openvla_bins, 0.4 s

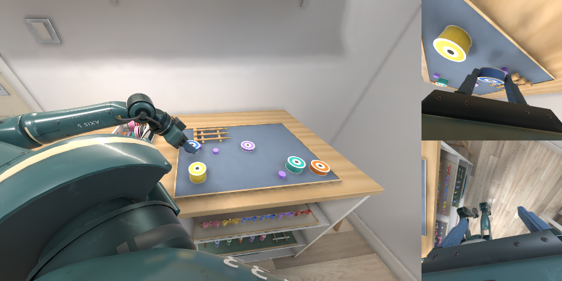R 458 108 -17, 0 80 60, 66 45 -60, 110. L -78 18 512, 48 48 73, -54 -50 68, 56. Base. Head 49 37. Camera 1182, 0 -80 -60

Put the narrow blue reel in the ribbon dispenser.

128 128 128 128 128 128 255 116 116 122 112 73 112 108 128 128 128 128 128
